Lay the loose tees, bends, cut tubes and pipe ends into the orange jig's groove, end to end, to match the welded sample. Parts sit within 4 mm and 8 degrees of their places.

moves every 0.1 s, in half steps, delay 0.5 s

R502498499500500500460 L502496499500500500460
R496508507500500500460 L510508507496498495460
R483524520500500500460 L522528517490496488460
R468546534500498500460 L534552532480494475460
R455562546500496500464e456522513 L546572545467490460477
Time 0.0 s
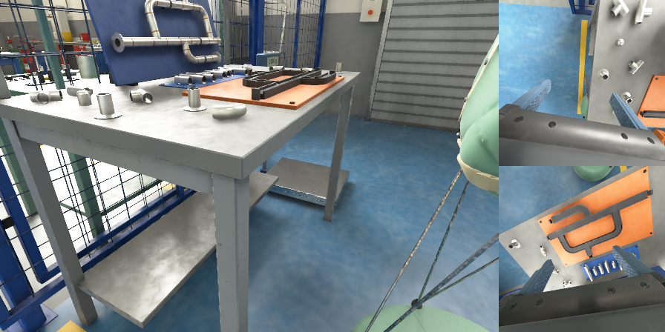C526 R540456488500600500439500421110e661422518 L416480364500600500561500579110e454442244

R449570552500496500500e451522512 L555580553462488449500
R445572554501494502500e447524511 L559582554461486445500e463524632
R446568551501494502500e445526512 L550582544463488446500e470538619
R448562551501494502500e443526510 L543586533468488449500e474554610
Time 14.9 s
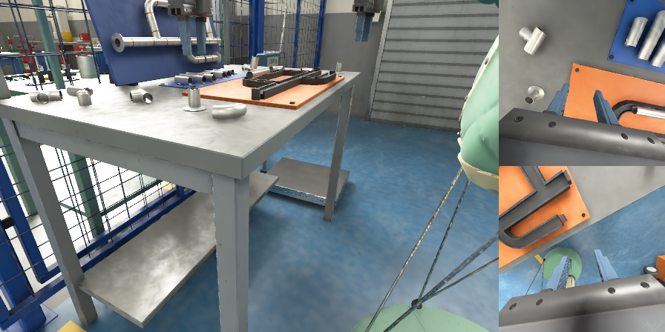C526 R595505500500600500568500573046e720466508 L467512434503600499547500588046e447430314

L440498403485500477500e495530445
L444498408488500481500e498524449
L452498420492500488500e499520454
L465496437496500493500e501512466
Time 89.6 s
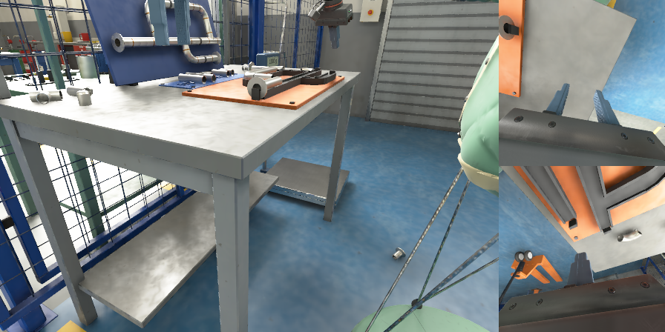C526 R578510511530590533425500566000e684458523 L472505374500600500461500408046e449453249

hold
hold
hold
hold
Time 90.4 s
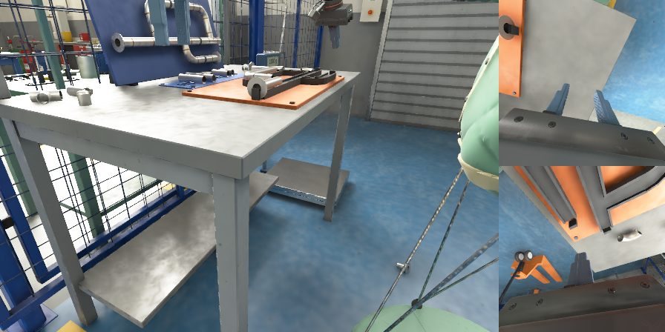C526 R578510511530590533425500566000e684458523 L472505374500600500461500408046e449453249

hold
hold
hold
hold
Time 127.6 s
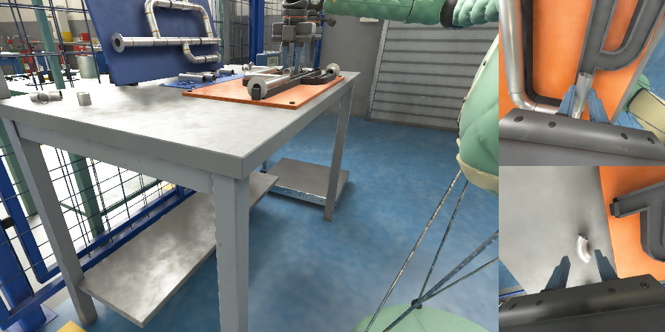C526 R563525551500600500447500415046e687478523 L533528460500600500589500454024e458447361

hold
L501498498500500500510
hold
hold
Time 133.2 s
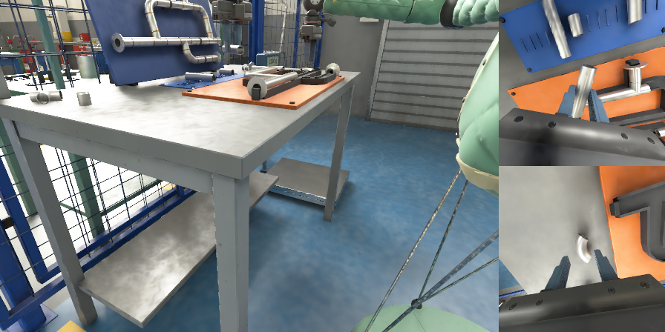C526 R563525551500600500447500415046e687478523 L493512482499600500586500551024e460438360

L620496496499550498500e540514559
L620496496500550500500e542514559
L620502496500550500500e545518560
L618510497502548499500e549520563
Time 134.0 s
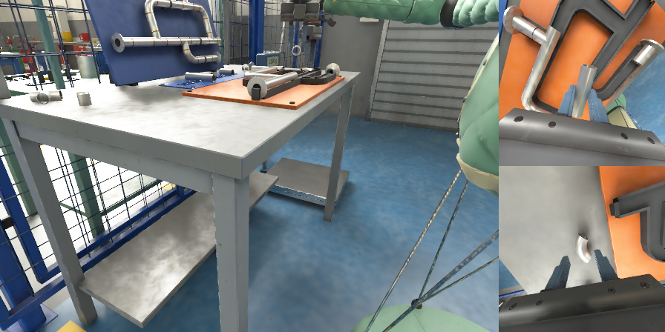C526 R564525551500600500447500415046e687478523 L543512483500600500598500480024e472438378

hold
hold
hold
L501510496
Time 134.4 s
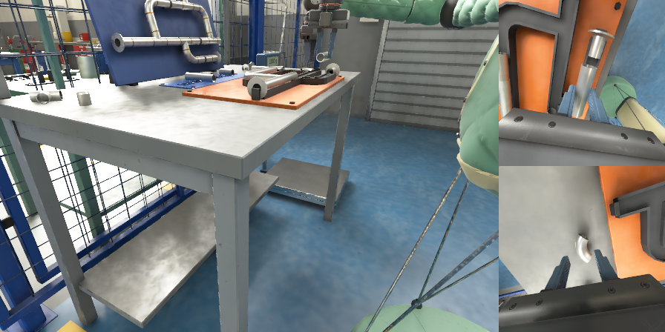C526 R564525551500600500447500415046e687478523 L563518484499600500589500454024e480440389

L501524496
L504532499
L505530503
L505524503
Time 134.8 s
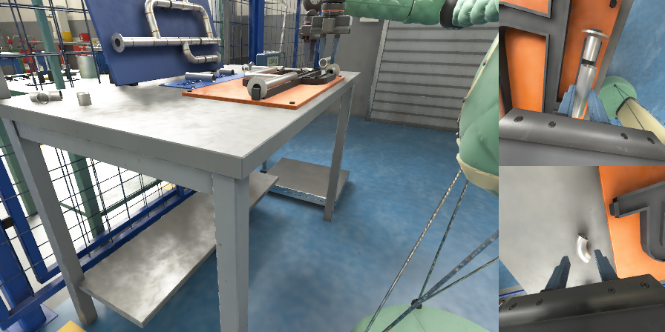C526 R563525551500600500447500415046e687478523 L564520484500600500589500454024e481443391

L502516501
L500506500e507514510
L499500498e507508508
Le506504507
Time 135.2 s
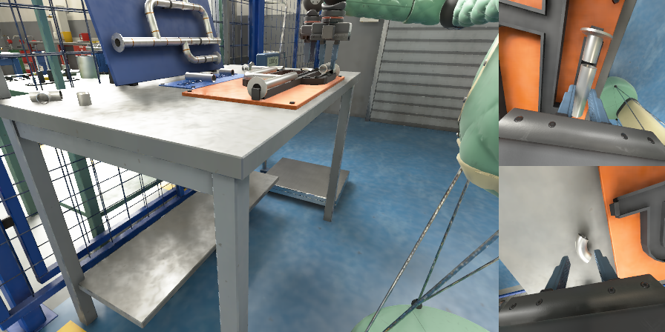C526 R564525551500600500447500415046e687478523 L565526484500600500589500454024e481445391

hold
L501498498500500500510
hold
hold
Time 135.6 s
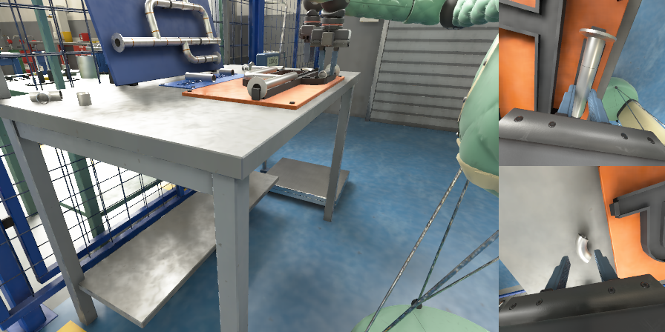C526 R564525551500600500447500415046e687478523 L565529485500600500589500454024e482448393

hold
R501498496 L499492498
R501510496 L499468498
R501526498 L494442495
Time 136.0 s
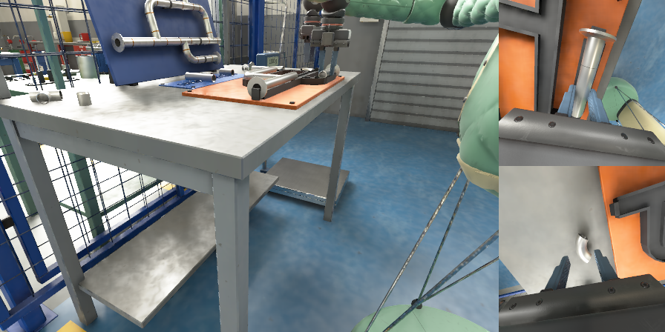C526 R564525551500600500447500415046e687478523 L565529485500600500589500454025e482447393

R501536498 L471428486500502500500
R501536498 L443428475500504500512e467474460
R499528496 L418444468500508500500e453484445
R499516496500500500460 L403466461500510500500e445500439
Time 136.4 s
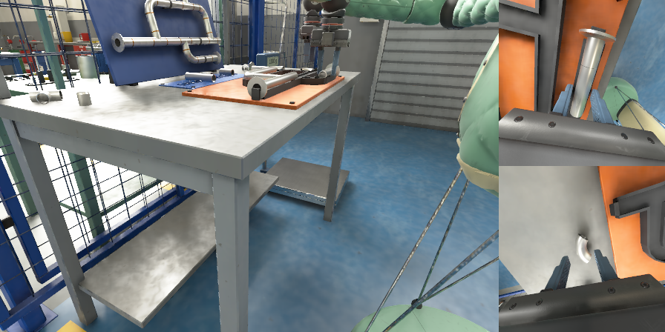C526 R564526550500600500447500415046e687479523 L565527485500600500589500454034e482446393

R499506498500500500460 L396486457500512500500e442512436
R502500499500500500460 L394492458500514500500e443514433
R501498498500500500460 L398496459498514501500e448520436
R501496498500500500473 L394496458498514501500e452518435
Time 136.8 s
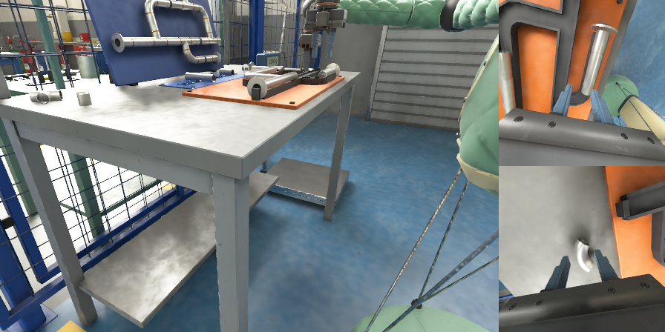C526 R564533550500600500447500415046e687480523 L557515482500600500588500452040e478441387

L394498458500514500500e456518436
R501496498 L392498459500514500500e457518431
L394498458500514500500e460522433
R501492498 L396496459500514500500e465520437
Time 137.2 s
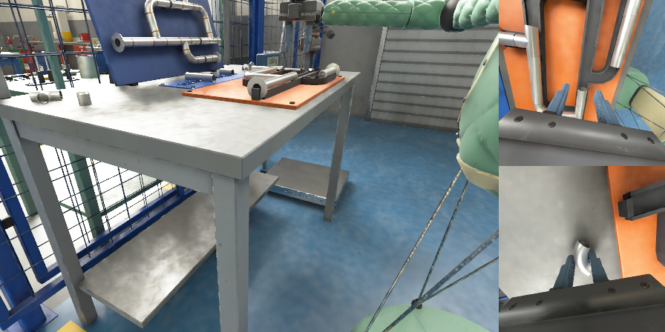C526 R564535551500600500447500415027e687481523 L535512473500600500583500444046e466440371

R501472498 L394496458501514502500e469516436
R501448496500504500500 L392496459501512502500e471518438
R497424482502522499500 L394496458500512500500e474522439
R494412466502544499500 L394496458500514500500e477520442
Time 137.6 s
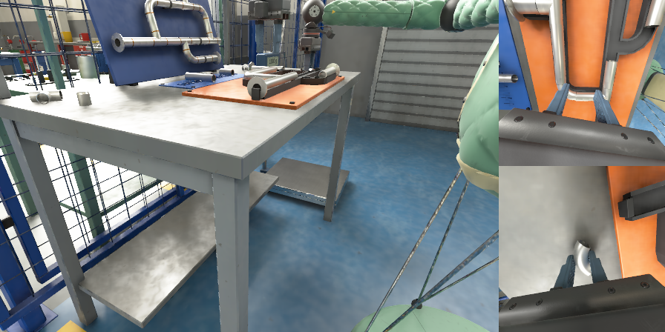C526 R564535550500600500447500415026e687481523 L513512464500600500576500435046e455442354

R492424444500560500500 L396498457500514500500e481520447
R489440428498568501500 L392498459500514500500e483518449
R489462418500568500500 L395498460500514500500e487518454
R487474412500568500500 L395498460501514502500e488520460
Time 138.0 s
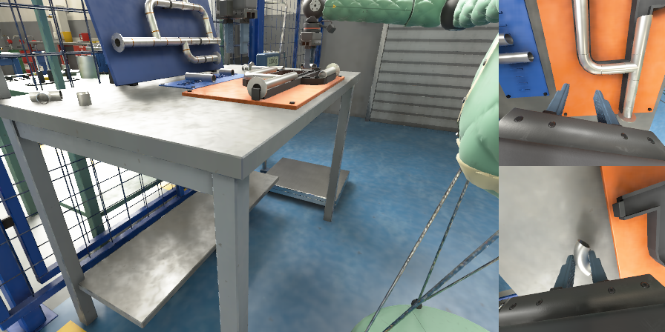C526 R564526549500600500442500419026e687479523 L488512454500600500569500427046e447446334

R486486410500570500500 L394498458501512502500e490516457
R486492408498570501500 L393498456501512502500
R486496408498568501500 L396496457500514500500
R486496408498570501500e471498508 L395498460500514500500
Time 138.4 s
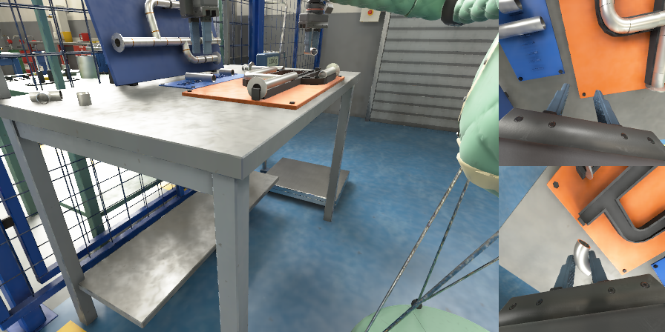C526 R562514538500600500414500448026e687476523 L468512446501600500562500421046e444448323

R486498408500570500500 L395498460501514502500
R487496406500570500500 L394496458499514502500e497510482
R487496406500570500500 L393498456498514501500e498512486
R486496408500570500500 L394498458500512500500e498514486
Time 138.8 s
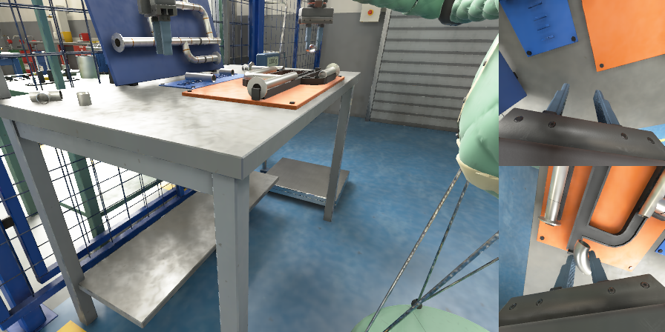C526 R560512519500600500400500496026e685476524 L446512437500600500554500416046e442450311

R485500406498572501500 L392502459502512501500e497520488
R485504406499570502500 L396508459501514502500e498518499
R486512408501568502500 L401526460501512502500e497526503
R487520412500566500500 L408540464501510502500e496532509
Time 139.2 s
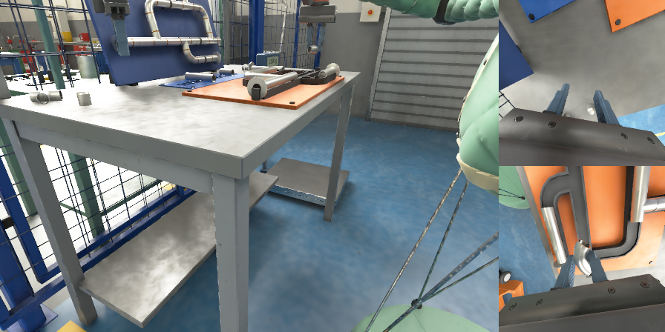C526 R557512498500600501414500550026e678476525 L421512427501600499543499410046e441453302

R490530430500548500500 L434552473e497534511
R495536456498526501500 L464552485
R500522479 L490532495
R502506493500502500500
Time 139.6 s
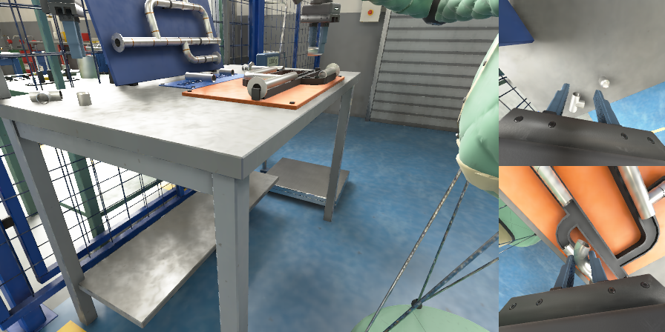C526 R554514479500600501449499586026e669476527 L400515418501600500535500406046e440456298

L504496499
hold
hold
hold
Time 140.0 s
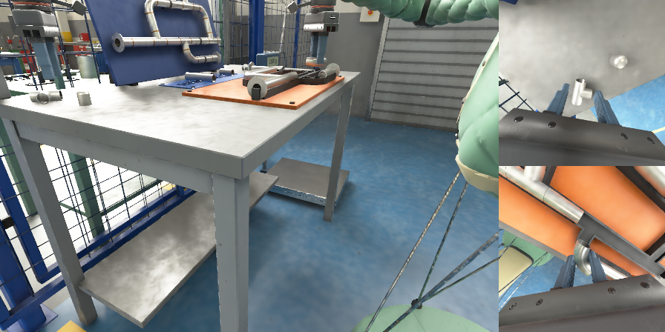C526 R553520469500600500470500595026e664478528 L390525415500600500533500406046e440460297

R502498499 L500498500
L501498502
R502498499
hold
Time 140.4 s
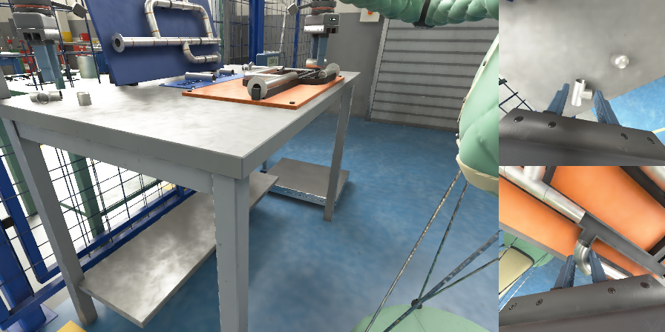C526 R553520468500600500470500596026e663478528 L390525414500600500533500406046e440461297

hold
hold
R501510498
R504524499
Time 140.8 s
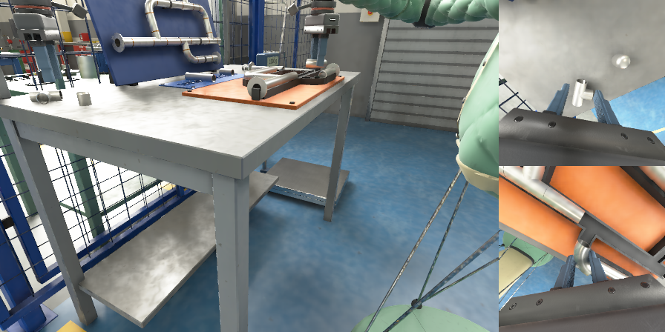C526 R553521469500600500470500595026e663479528 L390525415500600500533500406046e440461298

R505532503 L501498498
R506528507
R506524505
R502518501e498504501
hold
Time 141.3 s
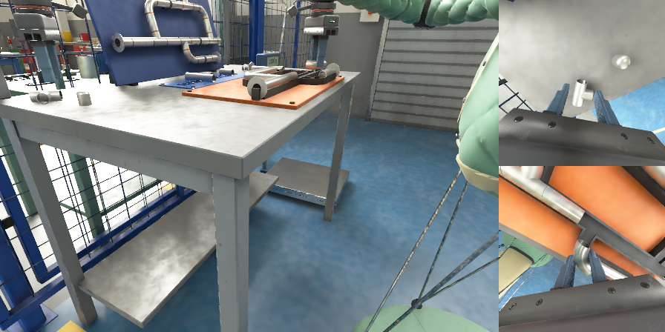C526 R553523469500600500470500595026e663479528 L390525415500600500533500406046e440461298

hold
R501500498
hold
R501498498
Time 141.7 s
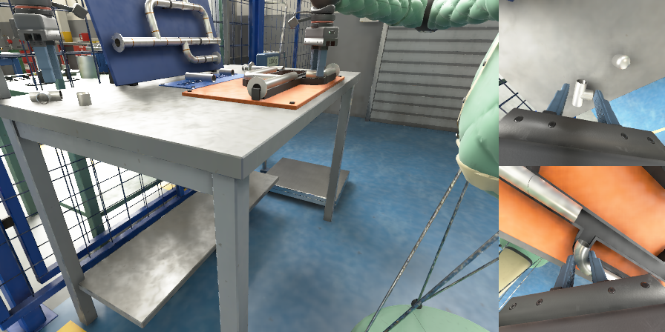C526 R554529470500600500470500596026e666482527 L390525415500600500533500406046e440461298

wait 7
R501496498500500500510
hold
hold
R500498500
R500498500
R501482498 L502506499500498500500
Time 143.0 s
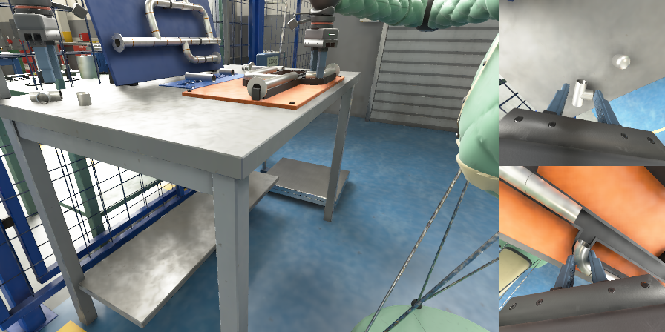C526 R554529470500600500470500596026e666481527 L390525415500600500533500406046e440461298

R501458498 L502520501500494500500
R494438514 L502532499
R484426538500504500510 L501538498
R473436564500506500500 L501532498
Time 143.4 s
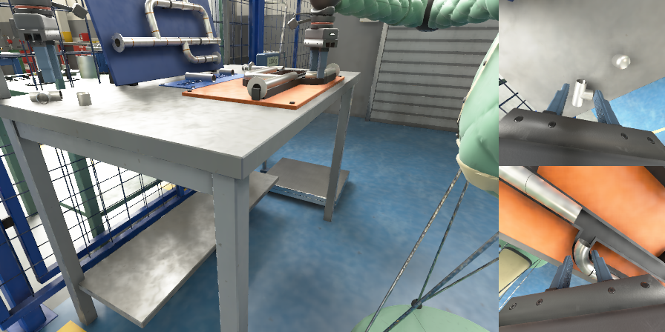C526 R554529470500600500470500596036e666481527 L390525415500600500533500406046e440461298

R466458583500508500500 L502522499500500500460
R463478594500510500500e484492503 L502510499500500500460
R461488601500510500500 L502502499500500500460e501502518
R460492599502510499500 L501496498500500500470e502500514
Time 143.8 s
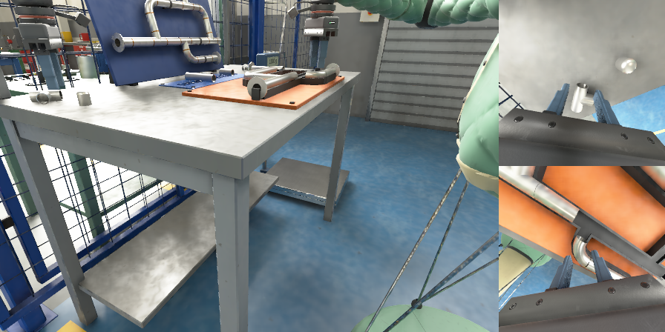C526 R553520472500600500471500596036e665479528 L390531415500600500535500406046e439463298

R460494599502510501500
R460498599502510501500
R460498599502510499500
R458498600502512499500
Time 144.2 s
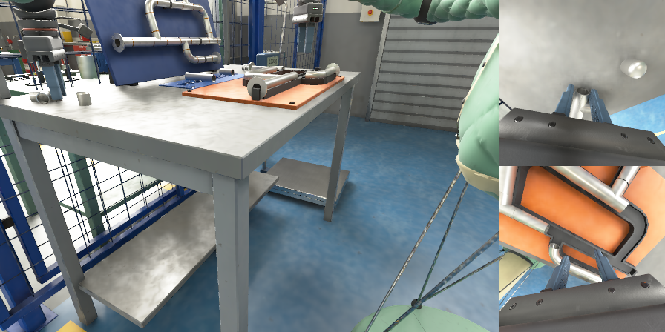C526 R545513490500600500477501597046e664475528 L390535415500600500535500406024e439466299

R460498599502512501500
R460496599502510501500 L501478498
R459496602502510501500e440500503 L501450498
R458496600502510501500e436498502 L513424502500496500500
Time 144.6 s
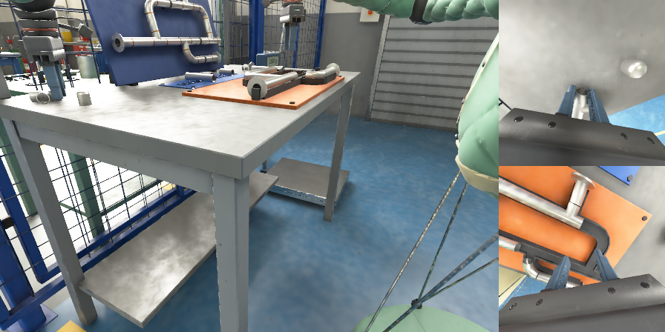C526 R536512511500600500484500599046e661475528 L390535415500600500535500406024e439465299

R460496599502510501500e432498501 L534408511500494500500
R461498601502510501500e425498501 L561414522500492500500
R460498599502510499500 L582434530500488500500
R458500600502512499500 L599458538500486500500e503482532
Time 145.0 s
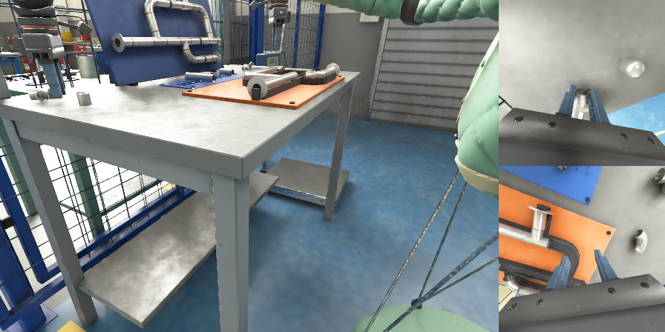C526 R526512533501600500492501600046e653476529 L390533415500600500535500406024e439465298

R458506598502512501500 L601478539500486500500e503486539
R461518595502510501500 L605490540499486498500e504494541
R463536588502508501500 L607496540499486498500e503502547
R472546569502506501500 L608496541502486499500e504500549
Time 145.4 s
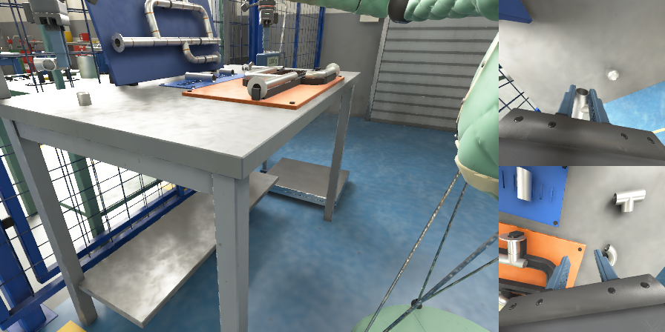C526 R517512554500600499499501600046e643474528 L399516419500600500540500408024e440457298

R484552538 L605496540502484499500e505500553
R494540514504502499500 L607496540500484500500e507500558
R499518502 L607496538500486500500e508500564
L607496540499486498500e511498566
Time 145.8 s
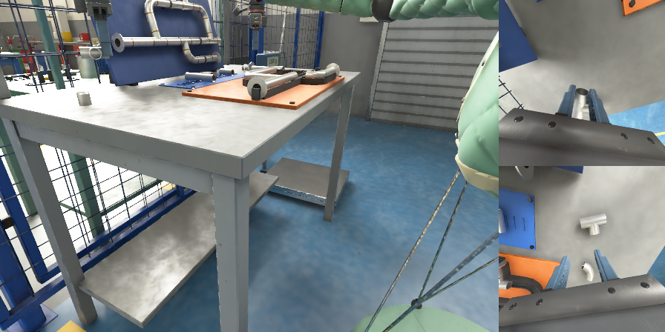C526 R508515575500600499507501600046e627473527 L420512429500600500550500413024e441453302

L607496540501486498500e512500569
L605498540500486500500e514500569
L608498541500486500500e516502577
L605498540500486500500e520498575
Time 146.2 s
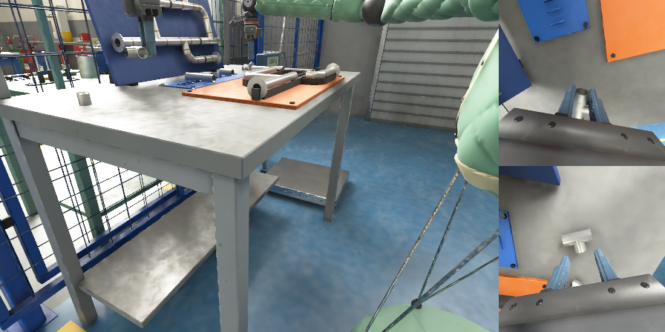C526 R505525582501600500510500600046e619476525 L443512438499600500559500419024e442451310

L605496540502486499500e522496577
L607496540502486499500e525498580
L605494540499484498500e528500583
L607496540499484498500e531502585
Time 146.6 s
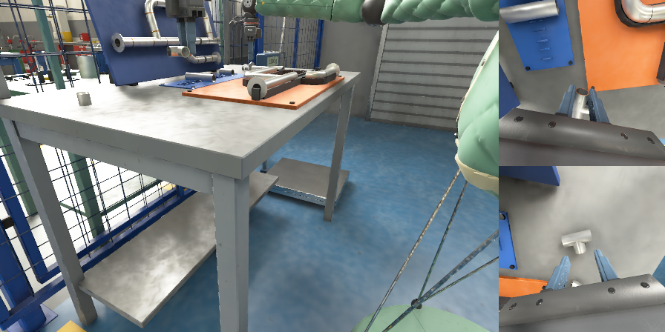C526 R505525582501600500510500600046e618477525 L468512449500600500568500427024e444448325

L608496541500486500500e535500586
L605496540502486499500e537504583
L609496539502486499500e542504586
L607496540500486500500e546502587
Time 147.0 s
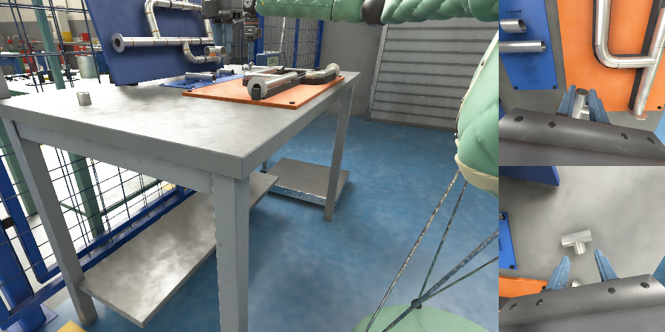C526 R505525583501600500510500600046e618476525 L487512458500600500575500433024e447446335

L605498540500486500500e550502585
L605506540500486500500e552512587
L603514539502488499500e554518584
L586526531502492499500e548522573
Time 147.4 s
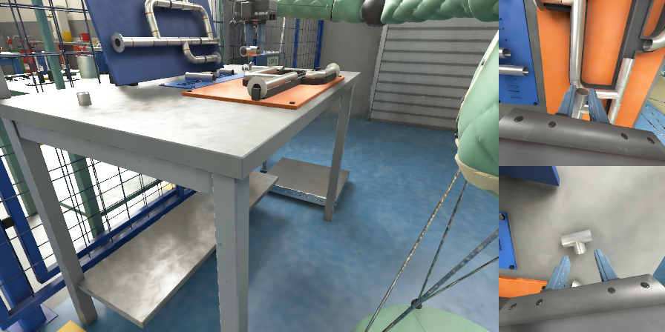C526 R505525583501600500510500600046e618476525 L512512469500600500582500443024e456443356

L560538520e535528554
L532532509
L511514503
hold
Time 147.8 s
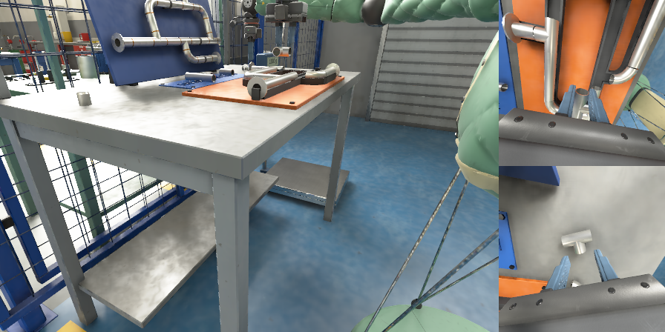C526 R505525583500600500510500600046e618476525 L534514478500600500588500452024e466442373

hold
hold
hold
hold
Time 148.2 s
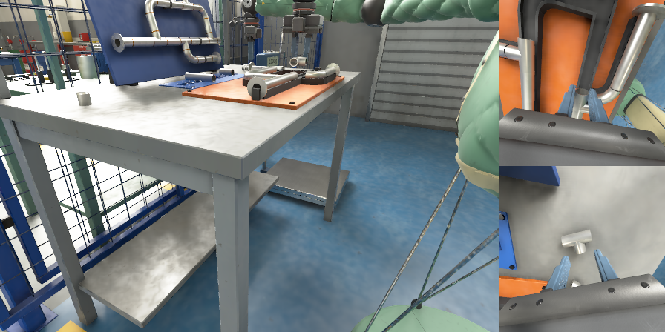C526 R504525582501600500510500600046e618476525 L542521482500600500588500453024e471445379

R501494496 L498496494500498500500
hold
hold
R501496496
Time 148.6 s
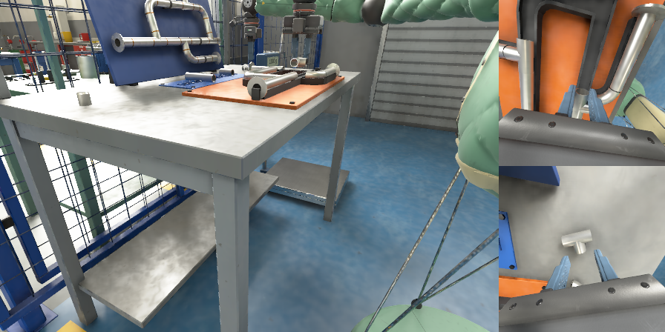C526 R505525583501600500510500600046e618476525 L543521482500600500588500453024e471445379

L501496498
L501498498
L501510498
L501524498
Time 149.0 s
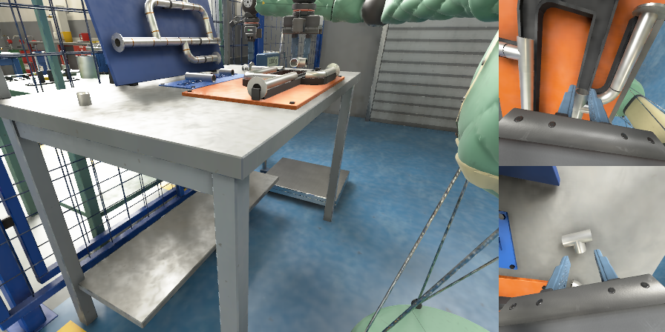C526 R505525582501600500510500600046e618476525 L542521481500600500589500454024e470445379

L504532491
L504528486
L502522487
L502516491
hold
L501500498
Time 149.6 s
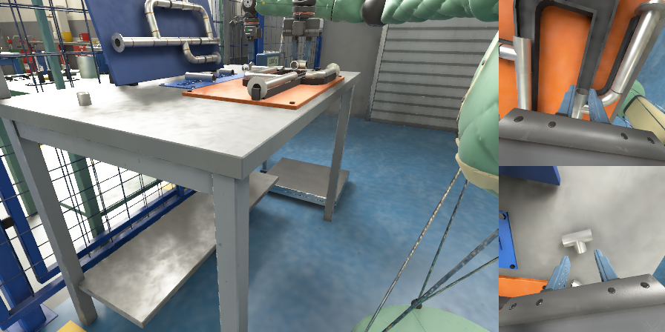C526 R505525582501600500510500600046e618476525 L543523481500600500589500454024e470447380

hold
hold
L501496498500500500510
hold
